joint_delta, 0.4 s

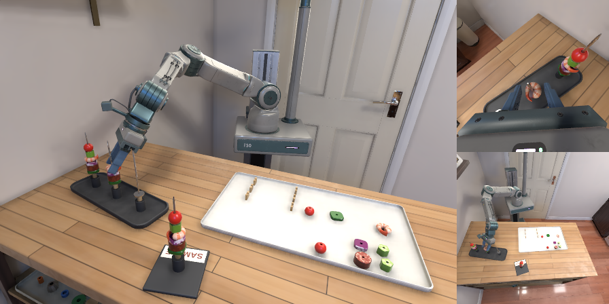R joints 69 64 69 78 -93 62 -108, 628 -452 116, 29 -49 -82, -86 -51 0, 47. Torso joints 545. Camera 1259 -88 471, -90 -5 -42, -7 100 3

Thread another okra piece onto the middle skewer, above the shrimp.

R507473500559500503549500
